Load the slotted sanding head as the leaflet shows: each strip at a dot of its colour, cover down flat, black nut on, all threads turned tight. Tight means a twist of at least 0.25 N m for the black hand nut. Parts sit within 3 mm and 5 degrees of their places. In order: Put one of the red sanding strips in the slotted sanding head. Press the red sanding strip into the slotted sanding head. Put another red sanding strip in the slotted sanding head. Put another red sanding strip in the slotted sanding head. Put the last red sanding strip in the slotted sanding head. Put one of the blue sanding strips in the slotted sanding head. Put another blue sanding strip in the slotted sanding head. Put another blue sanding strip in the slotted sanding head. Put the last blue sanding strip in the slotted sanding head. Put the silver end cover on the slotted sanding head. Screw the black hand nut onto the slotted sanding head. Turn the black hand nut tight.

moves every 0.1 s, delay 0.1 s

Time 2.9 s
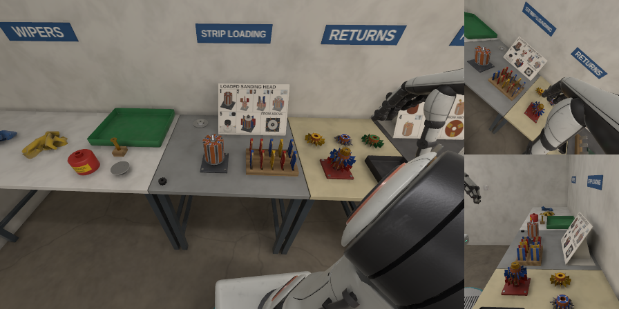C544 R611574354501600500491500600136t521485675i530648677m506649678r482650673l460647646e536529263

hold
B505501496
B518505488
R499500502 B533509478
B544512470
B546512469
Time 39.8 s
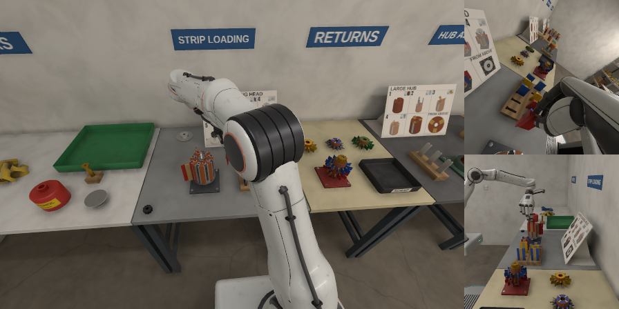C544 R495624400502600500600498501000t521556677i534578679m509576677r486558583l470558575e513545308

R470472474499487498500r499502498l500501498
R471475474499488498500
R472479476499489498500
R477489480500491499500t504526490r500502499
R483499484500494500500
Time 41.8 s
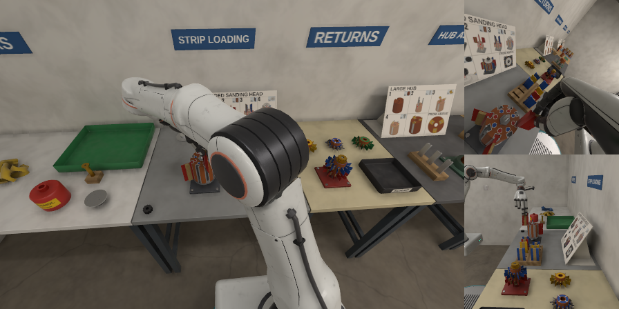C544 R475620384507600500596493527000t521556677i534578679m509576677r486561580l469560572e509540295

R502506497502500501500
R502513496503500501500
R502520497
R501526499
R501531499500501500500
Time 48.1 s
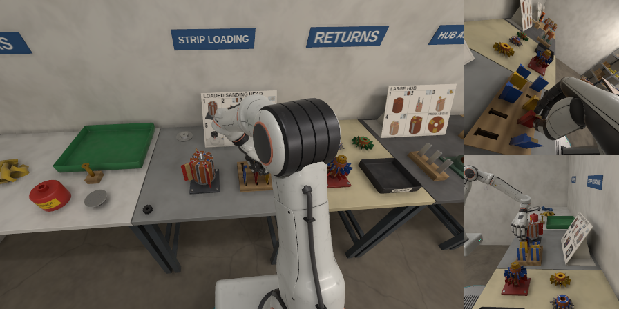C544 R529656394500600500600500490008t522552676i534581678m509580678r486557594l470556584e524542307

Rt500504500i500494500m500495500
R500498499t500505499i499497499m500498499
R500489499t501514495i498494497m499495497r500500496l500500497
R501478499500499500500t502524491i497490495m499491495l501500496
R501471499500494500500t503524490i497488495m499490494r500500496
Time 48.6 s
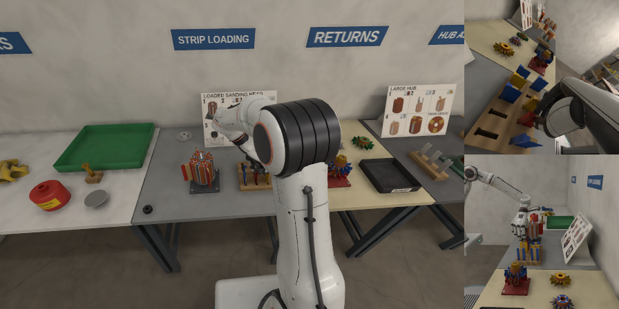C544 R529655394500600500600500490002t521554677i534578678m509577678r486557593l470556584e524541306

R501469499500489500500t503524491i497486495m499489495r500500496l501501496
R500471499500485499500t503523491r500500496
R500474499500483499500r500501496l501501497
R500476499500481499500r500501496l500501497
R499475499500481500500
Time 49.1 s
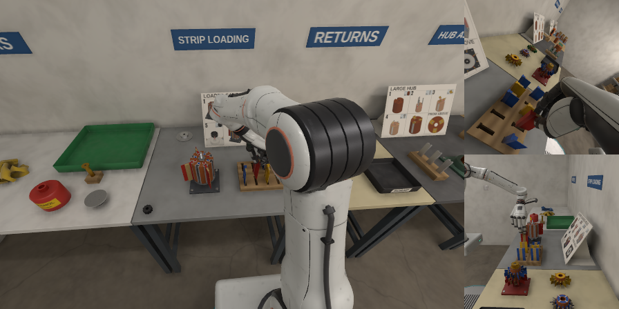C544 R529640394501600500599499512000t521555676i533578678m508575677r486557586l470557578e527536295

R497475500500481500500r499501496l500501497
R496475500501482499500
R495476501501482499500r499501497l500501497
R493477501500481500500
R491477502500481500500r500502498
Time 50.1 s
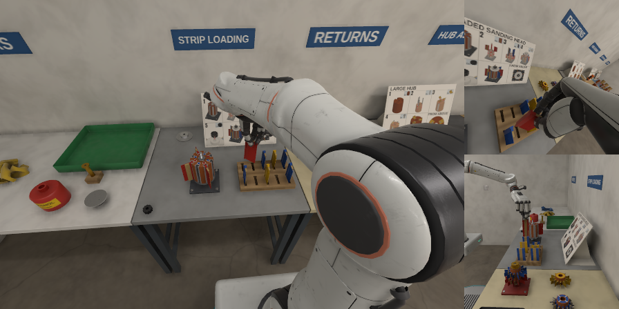C544 R520616397504600502566496575000t521555676i533578678m508575677r486560580l469559572e534530273

R479490505501481501500
R479492505501482501500
R479494506501481501500
R479496506501481501500
R478498506501482501500
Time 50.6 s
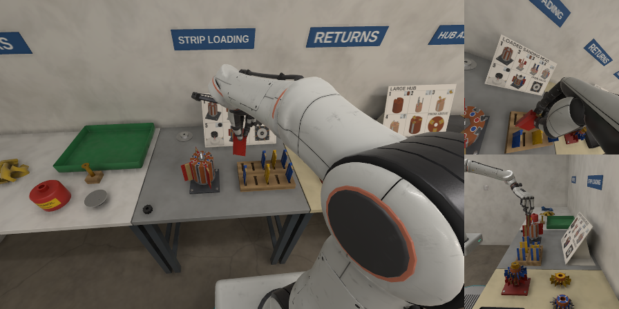C544 R508611400503600503535496593000t521555676i533578678m508575677r486560580l469559572e535529270

R478498506501482501500
R478498506501481501500
R478499506501481501500
R478500506501481502500
R479501506501482502500
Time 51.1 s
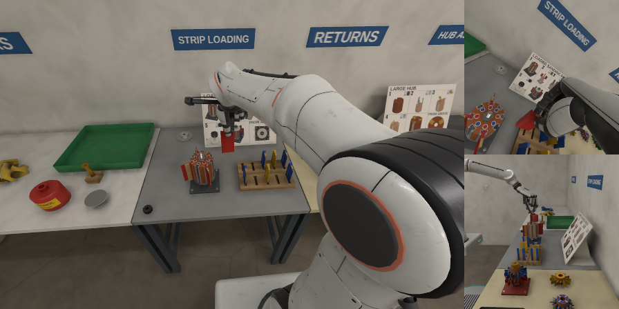C544 R495610404503600505500495600000t521555676i533578678m508575677r486560580l469559572e534530272

R478501507501483502500
R477504507501485502500t502523491i497485494m500491495r499501499
R484509504
R493512501500498502500
R499509500
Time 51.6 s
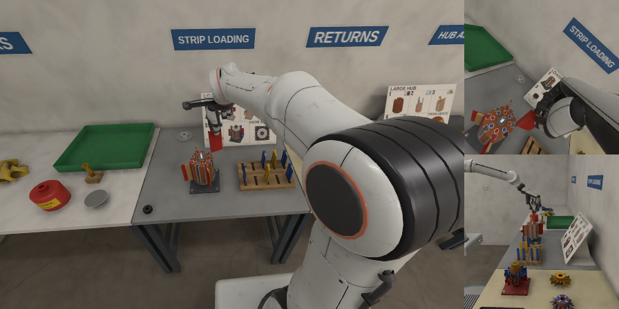C544 R484613407501600507473494596000t521555676i533578678m509575677r485560579l469559572e533530277

hold
hold
hold
R501501499
R501504499
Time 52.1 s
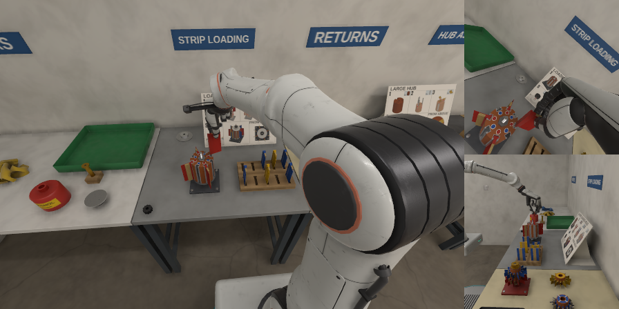C544 R483615407500600507473494596000t521555676i533578678m509575677r485560579l469559572e532530278

R501506499
R501506499
R501506500
R501506500
hold
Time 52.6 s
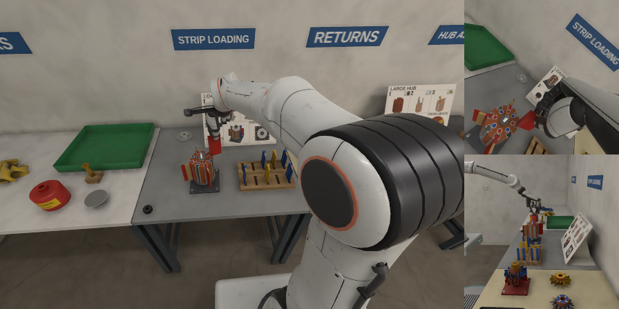C544 R483618408500600507473494596000t521555676i533578678m509575677r485560579l469559572e532531279

hold
hold
R501506498501498500500
R502513498502497501500
R502521498
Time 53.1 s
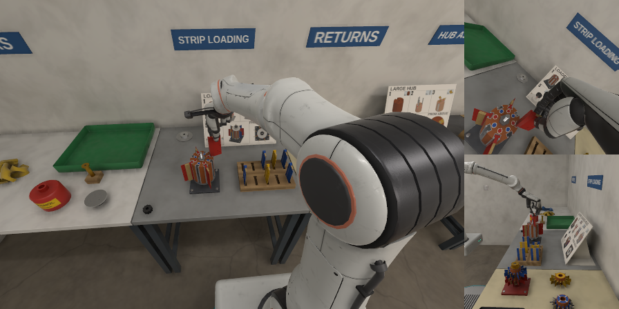C544 R483620408500600507472493596000t521555676i533578678m509575677r485560579l469559572e532531279

R501526499
R500531499
R501532499
R501528499
R501525498
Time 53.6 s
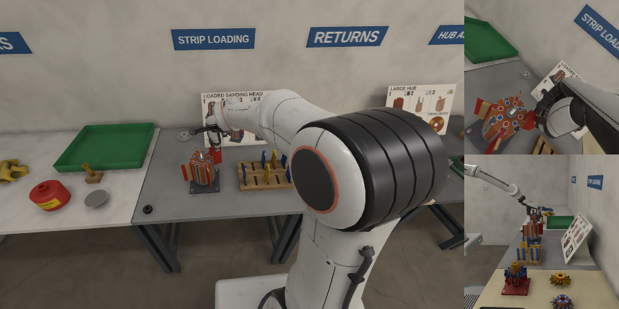C544 R483635407499600508471492595000t521555676i533578678m509575677r485560579l469559572e531532284

R501518499
R501512499
R501506499
R501504499
R501502499
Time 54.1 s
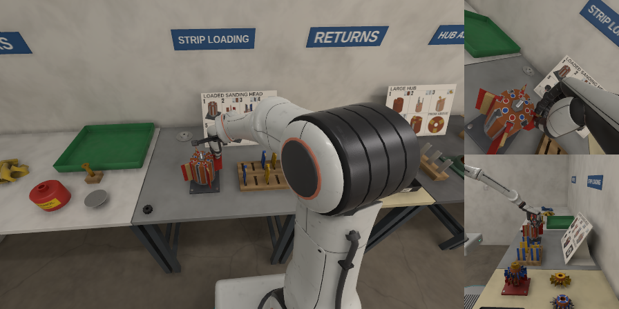C544 R483645407499600508471492595000t521555676i533578678m509575677r485560579l469559572e529533287

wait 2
R501500499t501512496i499493497m499495498
R501499499t500499500i500499500m500499500l500500501
Ri500501500m500501500l500500501
Rt500499500i499502500m500502500l501500500
Rt500499500i499502500m500503500l501500500
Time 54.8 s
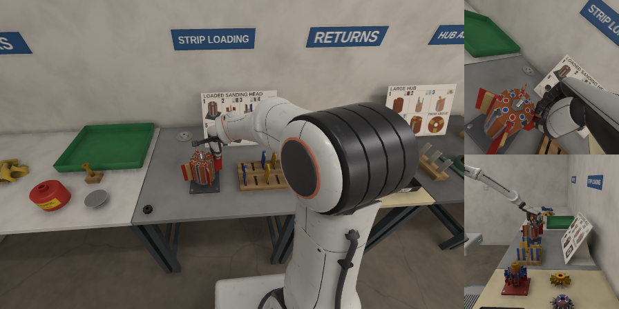C544 R484645407499600508471492595003t521553676i534579679m509576678r485561579l468559573e529533288

Rt500498500i500503500m500503500
Rt500494500i500506500m500508500r500498505l501498503
R501496499t500495500i501505499l501496505
R501486499t500497500m500504500r500498510l500499506
R502476499500499500500i501500500r500499507l501499504
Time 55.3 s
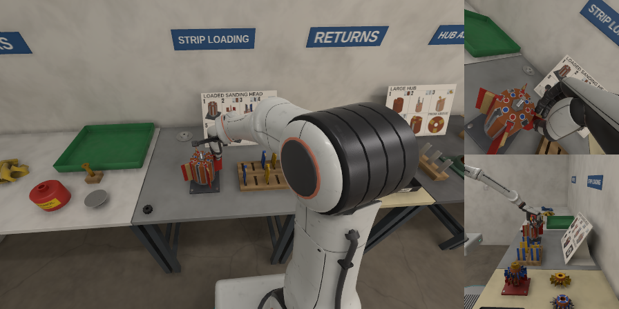C544 R484645407499600508471492595015t521548676i533585678m509584677r485559583l469557575e529533287

R508472498500496500500r500500505
R514472498499492500500r500500503l501500502
R520479497499490500500r500500503l501500502
R523487497499489500500r500500503l500500502
R526493497499488500500l500500502
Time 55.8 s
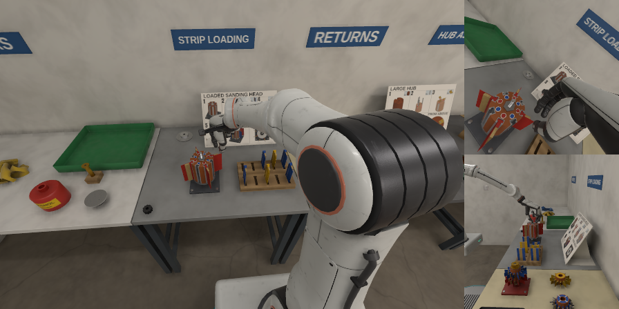C544 R489632407498600508461492592016t521548676i534585678m509585677r486558591l469556581e533531281

R529495497499487500500r500499502l500500503
R533498496499485500500
R537501495498484500500
R540503495498482500500l501500501
R541505495498481500500
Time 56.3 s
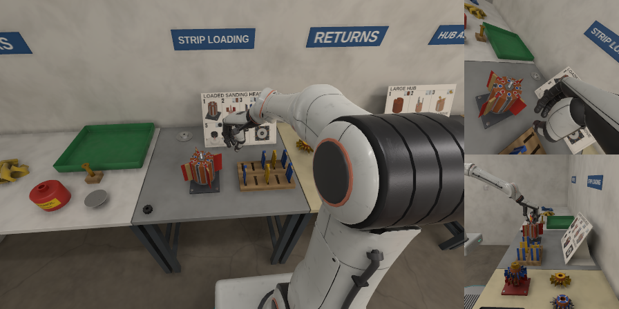C544 R505631405498600506439494579016t521548676i534585678m509585677r486557594l469556584e537531282

R542507495498481499500
R542508495498481499500
R542508494498481499500
R543508494498481498500
R542508494498481498500
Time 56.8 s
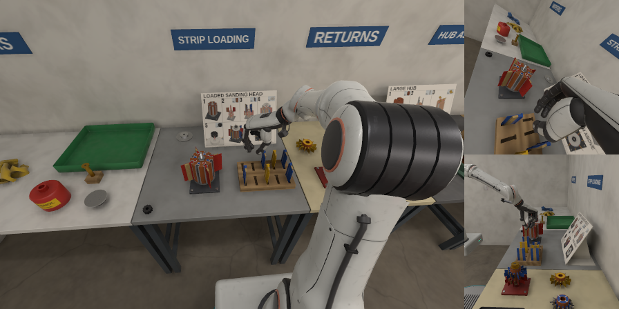C544 R527634402497600504414495551016t521548676i534585678m509585677r486557594l470556585e543534292

R542509494497481498500
R543510494497481498500
R542510494498481498500
R541509494498481498500
R541510493498481498500
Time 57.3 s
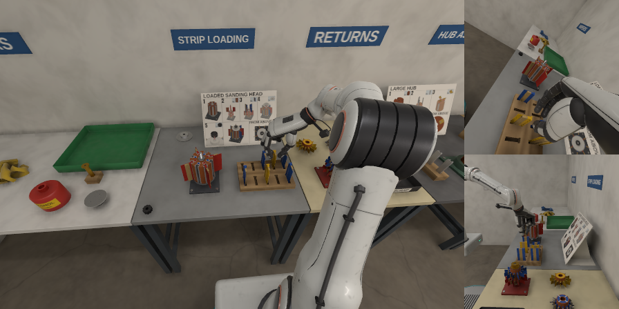C544 R549638400498600503402498518016t521548676i534585678m509585677r486557594l470556585e552541305

R539512494498484498500
R534514494498488498500
R522516496498493498500
R509515497
R502509498
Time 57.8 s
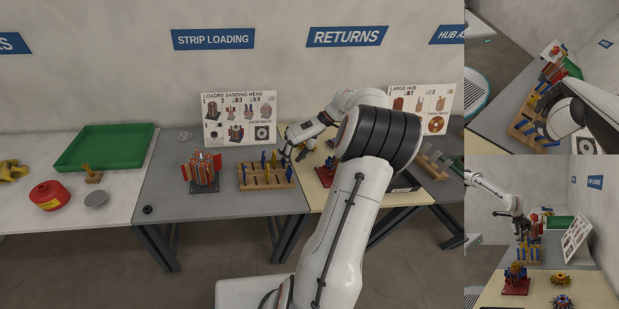C544 R567645397499600502400499492016t521548676i534585678m509585677r486557594l470556585e560549314

hold
R500500499
hold
hold
R500500499
R500505499
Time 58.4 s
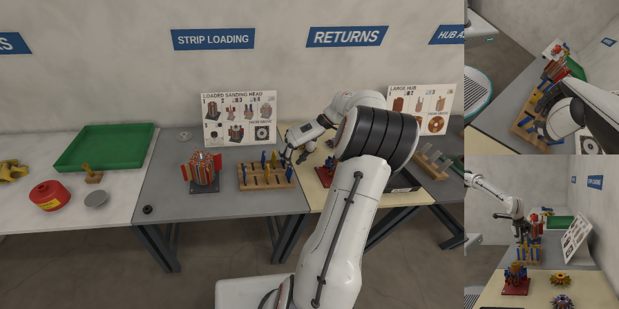C544 R568647397501600501400501492016t521548676i534585678m509585677r486557594l470556585e561550315

R500511499
R499516499
R499517499
R500513498
R500508498
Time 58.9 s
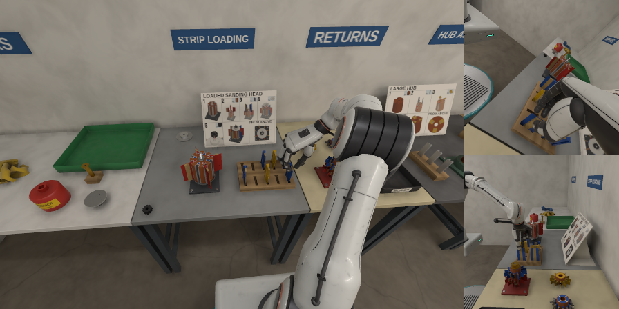C544 R568655397501600500400501492016t521548676i534585678m509585677r486557594l470556585e561552317

R500503499
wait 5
R499499499
hold
hold
hold
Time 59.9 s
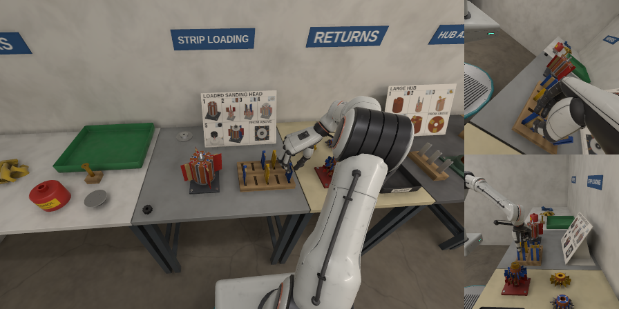C544 R568656397501600501400501492016t521548676i534585678m509585677r486557594l470556585e562552318

R499500499t500504500i500494500m500496500
hold
R500500499t500504500i499494499m500496500
R500500499t500504500i499494499m500496500
Rt500499500i500499500m500496500
Rm500499500
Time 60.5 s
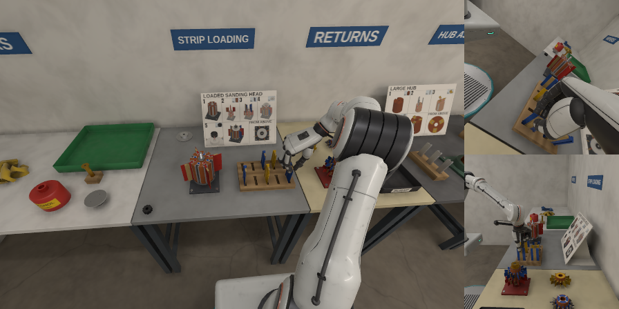C544 R567657397501600501400501492006t521551677i534578678m509580678r486557594l470556585e562552318

R500498499t502513496i499495498m500496498r500501498l500500498
R500489499t503528490i497488495m499491495r500500496l500500496
R499477499t504536485i496483493m499486492r500500496l501501496
R496465499500504500500m499485492r500500496l501501496
R492459500499508500500t504533486i496483493r500500496l501501496
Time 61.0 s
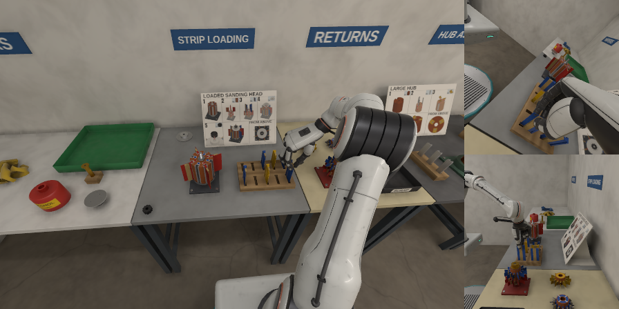C544 R567650397500600501400501492003t521554676i533577678m509578677r486557590l470556581e561551316

R485459500499513500500r500500496
R478463501500517500500r500501496l500501497
R471468501500518500500r500501496l500501497
R467473501500519500500
R464478501501519500500r500501496l500501497
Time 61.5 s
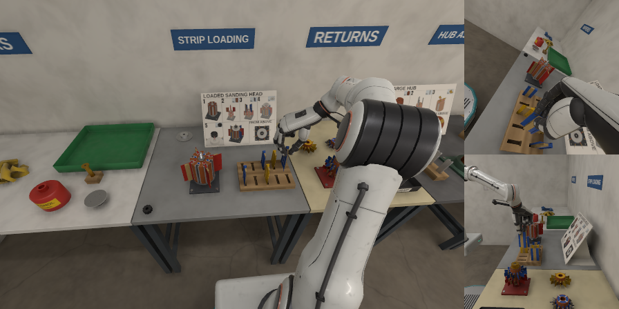C544 R556631398501600499402501520002t521554676i533578678m510578677r486558584l469558575e554541305

R462480501501519500500
R460483502501518501500
R460486502501518501500r499502498l500501499
R460488501501518500500
R459488501501518500500
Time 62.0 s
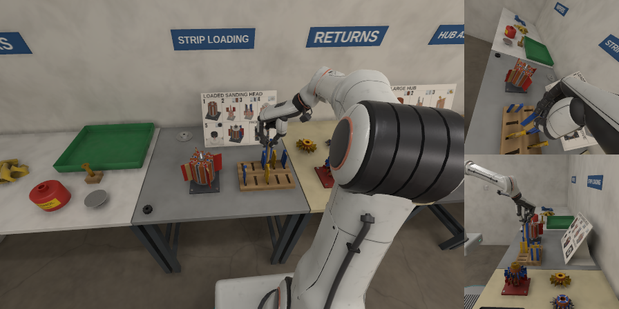C544 R535622400501600499415501553002t521554676i533578678m510578677r486559580l469560573e544534291

R459488502502518500500m498485492r500502499
R459488502502519501500
R459488502501519501500
R460489502501518500500
R459488502501518500500
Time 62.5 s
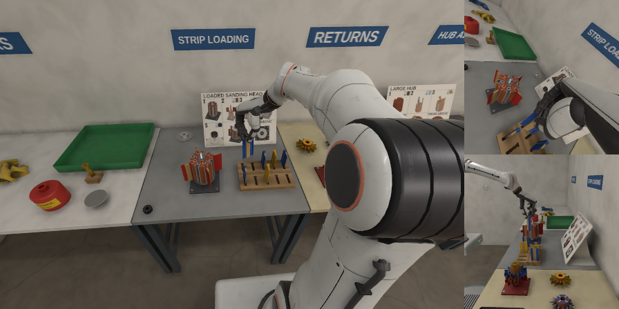C544 R513616401500600498439501579002t521554676i533578678m509578677r486561579l469560572e538530279

R459488502501518500500
R460489502502518500500
R461489502502518500500
R460488502501518500500
R459488503501518500500
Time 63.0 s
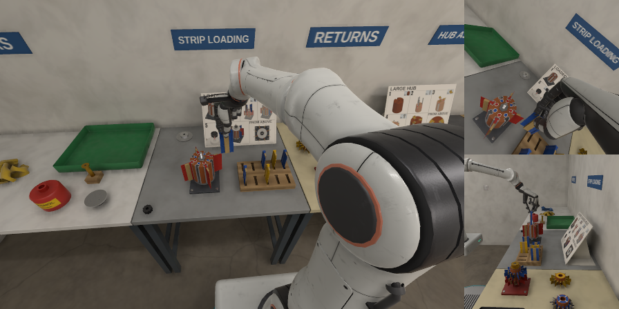C544 R491610402499600499470500595002t521554676i533578678m509578677r486561579l469560572e535530275

R459489503501518500500
R458489502501518500500
R459492502500518500500
R458494502500519501500
R459499503500518500500
